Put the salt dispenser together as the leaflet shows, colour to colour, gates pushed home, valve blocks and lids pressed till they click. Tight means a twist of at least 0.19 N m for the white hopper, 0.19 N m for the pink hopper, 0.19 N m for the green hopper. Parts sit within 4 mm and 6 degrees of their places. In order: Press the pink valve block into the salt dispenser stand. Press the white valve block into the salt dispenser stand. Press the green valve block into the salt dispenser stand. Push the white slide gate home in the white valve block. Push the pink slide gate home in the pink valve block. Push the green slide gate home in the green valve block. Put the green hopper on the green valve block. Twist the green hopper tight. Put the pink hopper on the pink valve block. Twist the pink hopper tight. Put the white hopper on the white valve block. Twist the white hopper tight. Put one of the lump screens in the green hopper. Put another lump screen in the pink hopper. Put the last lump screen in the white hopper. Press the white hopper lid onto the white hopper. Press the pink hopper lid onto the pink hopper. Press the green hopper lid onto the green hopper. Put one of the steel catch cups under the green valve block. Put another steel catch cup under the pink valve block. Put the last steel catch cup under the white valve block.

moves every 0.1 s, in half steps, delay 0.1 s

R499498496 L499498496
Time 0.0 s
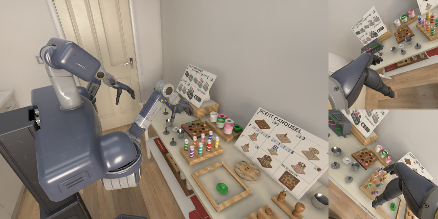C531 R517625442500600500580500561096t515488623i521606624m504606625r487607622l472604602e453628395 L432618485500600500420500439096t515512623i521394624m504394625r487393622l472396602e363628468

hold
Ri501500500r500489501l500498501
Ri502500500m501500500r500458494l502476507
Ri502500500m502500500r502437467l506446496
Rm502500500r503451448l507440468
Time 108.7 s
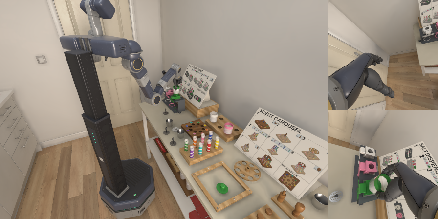C531 R520642585504600500533498595050t515514624i524579625m507580626r490543556l478542551e470630506 L375583628500600500441500420096t515512623i521394624m504394625r487393622l472396602e314593592

R499502496504602501500t503521497m499487496
R499502496506604501500
R499500496504604499500
R499500496504604499500
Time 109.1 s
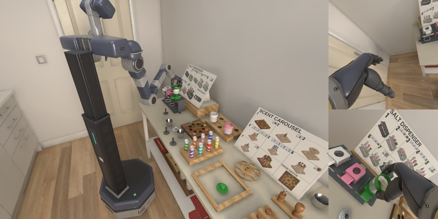C531 R520642585502600501590497544051t515514624i524579626m506580626r490543556l478542551e466629511 L375583628500600500441500420096t515512623i521394624m504394625r487393622l472396602e314593592

R499500496504604499500
R499500496502602500500
R499500496502602500500
R499500496502600500500
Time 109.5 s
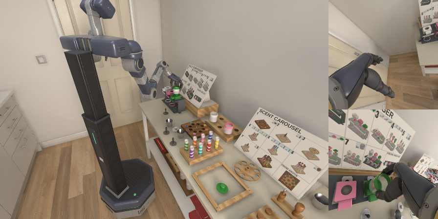C531 R520642585502600502595498467051t516514624i524579626m506580625r490543556l478542551e467621527 L375583628500600500441500420096t515512623i521394624m504394625r487393622l472396602e314593592

R499500496501590498500
R501498496501578498500e497444564
R501498496502570500500e481438566
R499500496502566500500e479432565
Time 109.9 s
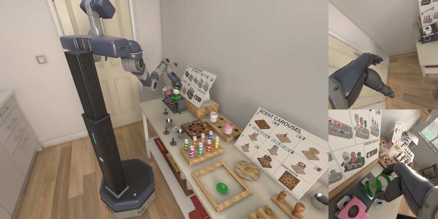C531 R520642585503600501554499416051t516513624i524578625m506579625r490543556l478542551e466608542 L375583628500600500441500420096t515512623i521394624m504394625r487393622l472396602e314593592

R497500497502556500500e490434552
R497500497500530500500
hold
R499498496500502500500
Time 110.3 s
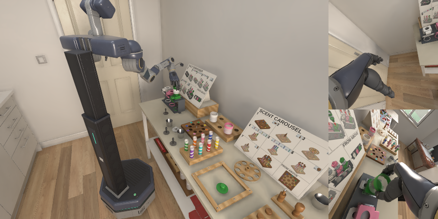C531 R520643585504600501525500403051t517513624i524578625m506579625r490543556l478542551e464600549 L375583628500600500441500420096t515512623i521394624m504394625r487393622l472396602e314593592

hold
Rt499522496m500489497
R500500498500498500500t499516498i499491499m500492498
R500500498500494500500t500505500i500497500m500498500
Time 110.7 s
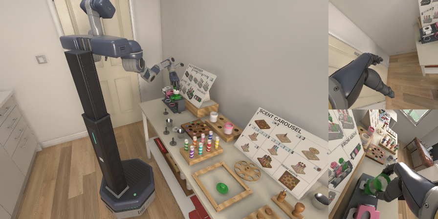C531 R520643585504600501524500403051t517513624i524579625m506579625r490543556l478542551e464600549 L375583628500600500441500420096t515512623i521394624m504394625r487393622l472396602e314593591

R497500497500492500500t500499500i500501500m500501500
R499500496500492500500t500498500i500502500m500502500
R501500498500486500500t499497500i500503500m500503500
R501498498500466500500t499496500i500504500m500504500r500500501
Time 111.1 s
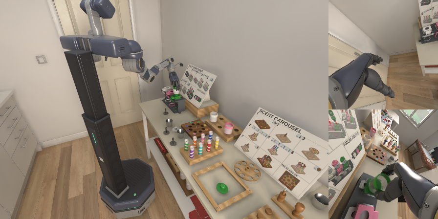C531 R519643585503600501531500405056t518510624i524582626m506581625r490543556l478542551e463601548 L375583628500600500441500420096t515512623i521394624m504394625r487393622l472396602e314593592

R501498498498444499500t498497500i499504500r500499502l500500503
R501500496498422499500t498499500m500502500r500498506l500499504
R501500496498406499500m500501500r500499504
R499498496498400499500m500501500r500497504l501497504e472568428
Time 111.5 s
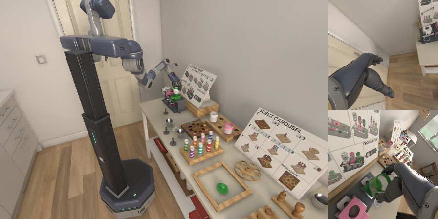C531 R520643585503600501577498436062t516508624i523586626m506585625r490541561l478541555e457615537 L375583628500600500441500420096t515512623i521394624m504394625r487393622l472396602e314593592

R500498498496400499500r500498504l501498503
R501498498496400499500l501499503
R501498498498398499500
R501500496498400499500t499500500r500501501l500500502
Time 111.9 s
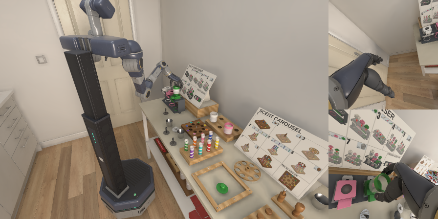C531 R520642585503600501600497509062t516508624i523586626m506585625r490539564l479539558e455626521 L375583628500600500441500420096t515512623i521394624m504394625r487393622l472396602e314593592

R501500496498400499500r500501501
R501498498498400499500r500501501
R501498498498400499500
R501500498496400499500r500500501
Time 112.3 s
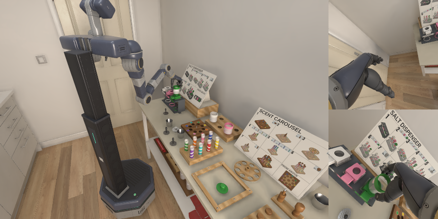C531 R520642585504600501565497576063t515508624i523586626m506585625r490540566l479539560e458630512 L375583627500600500441500420096t515512623i521394624m504394625r487393622l472396602e314593592

R501500498496400501500
R501498498498400500500
R501498496498398500500
R501498496496398501500
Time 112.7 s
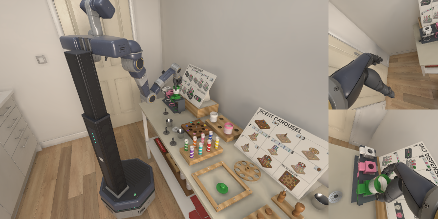C531 R520642585505600501494499600063t515508624i523586626m506585625r490540566l479539560e469626516 L375583628500600500441500420096t515512623i521394624m504394625r487393622l472396602e314593592

R503498497496400501500
R503498497496400501500e572446542
R501498496496402501500
R499496496498418500500
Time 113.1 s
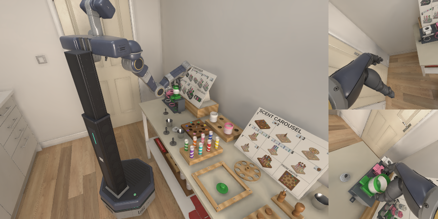C531 R520642585504600501427502568063t515508624i523586626m506585625r490540566l479539560e484615525 L375583628500600500441500420096t515512623i521394624m504394625r487393622l472396602e314593592

R501496496498440500500
R501498496498468500500
hold
hold
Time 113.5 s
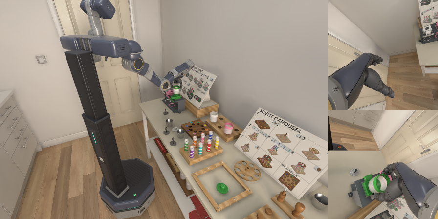C531 R520642585503600501410502544063t515508624i523586626m506585625r490540566l479539560e490609528 L375583628500600500441500420096t515512623i521394624m504394625r487393622l472396602e314593592

R499500496500504500500t500505500i500496500m500495500
R500500498502506500500
R500498498502508500500t500505500i500496500m500495500
R500498498500508500500t500504500i500496500m500495500
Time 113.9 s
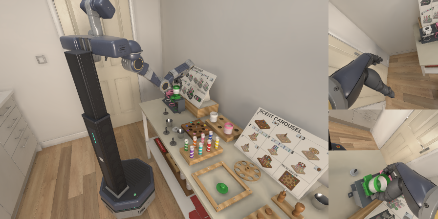C531 R520642585504600501412502548055t515512624i523582626m506581625r490540566l479539560e489610527 L375583628500600500441500420096t515512623i521394624m504394625r487393622l472396602e314593592

R500498498500510500500t500499500i500496500m500501500
R500498498500516500500i501500500m500499500
R499500496502534500500t501509499i500497499m500496499r500500499l500500499
R499500496502554500500t502518498i499493499m500491498r500500497l501500497
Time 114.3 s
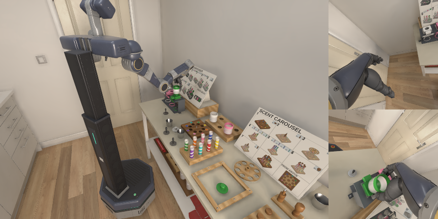C531 R520642585504600501421502561054t514511624i524580626m506580625r490540566l479539560e486613526 L375583628500600500441500420096t515512623i521394624m504394625r487393622l472396602e314593592

R499500496502574501500t502523497i499490499m500489498
R500500498504590501500r500500497l501501497
R500500498504598501500t503523497i499489499m499488498r500500497l501500497
R500500498504600501500t503523496r500500497l501500498
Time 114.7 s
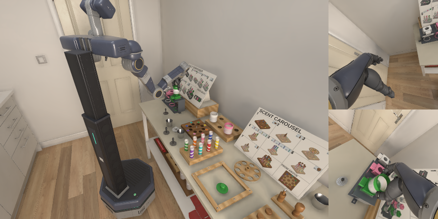C531 R520642585504600501474500597051t514513624i524579625m507580625r490540562l479539556e473623519 L375583627500600500441500420096t515512623i521394624m504394625r487393622l472396602e314593592

R500500498504600501500r500500497l500500498
R500500498504600501500e439524476
R500500498504598501500r500501497l500500498
R500500498504598501500
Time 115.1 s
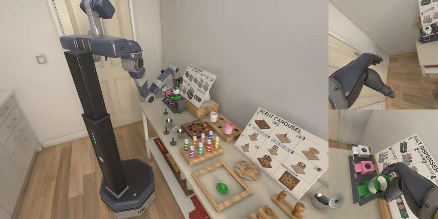C531 R520642584503600501548498588051t514514624i524580626m506580626r491540559l479539554e460629513 L375583628500600500441500420096t515512623i521394624m504394625r487393622l472396602e314593592

R500500500504600501500t503522496i499488498l500501498
R500500500504600499500r499501499
R500500500504600499500
R500500498504600499500
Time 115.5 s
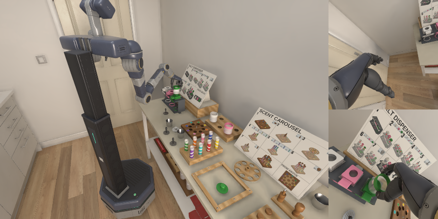C531 R520642585503600501595497530051t514514624i524579626m506580626r490541557l479540552e456628517 L375583628500600500441500420096t515512623i521394624m504394625r487393622l472396602e314593592

R501500498504600499500r500501499l500501499
R501500498502600500500
R501500498502600500500
R501500498502600500500
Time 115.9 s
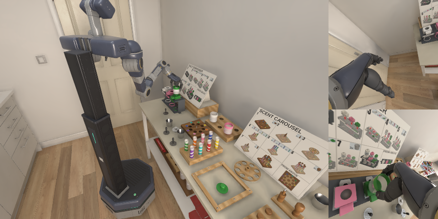C531 R520642585503600502590498456051t514514624i524579625m506580626r490542556l478541551e455619532 L375583628500600500441500420096t515512623i521394624m504394625r487393622l472396602e314593592

R501500498502600501500
R501500498502598501500
R500498498502584501500
R500498498500564502500
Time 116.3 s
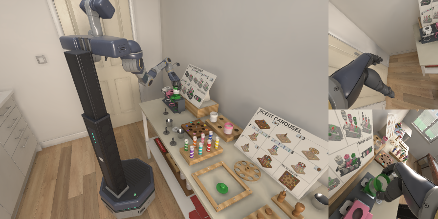C531 R520642585504600502539500408051t514514624i524579625m506580626r490542556l478541551e462604547 L375583628500600500441500420096t515512623i521394624m504394625r487393622l472396602e314593592

R500498498500536500500
hold
hold
R501498498500496502500t503517498i499492499m500491498r500501500
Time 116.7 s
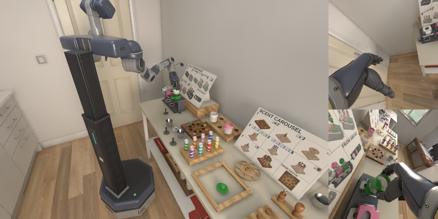C531 R520642585504600501524500403051t514514624i524579625m506580626r490542556l478541551e464600549 L375583627500600500441500420096t515512623i521394624m504394625r487393622l472396602e314593592

R501498498500494502500t501506500i500497500m500497500
R501498498500492500500t499499500i500501500m500501500r500499500
R501498498500488500500t499498500i500502500m500502500r500499500
R500500498498470500500t499497500i500503500m500503500
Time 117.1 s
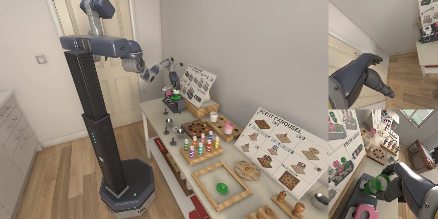C531 R520642585504600501530500405055t514512624i524581626m506582626r490542556l478541551e464601548 L375583628500600500441500420096t515512623i521394624m504394625r487393622l472396602e314593592

R499500496498446499500t500496500i500504500m500504500
R499500496498424499500r500500503l500499501
R499500496498408499500t501498500r500499504l500498505
R499500496496400499500r500499508e470568429
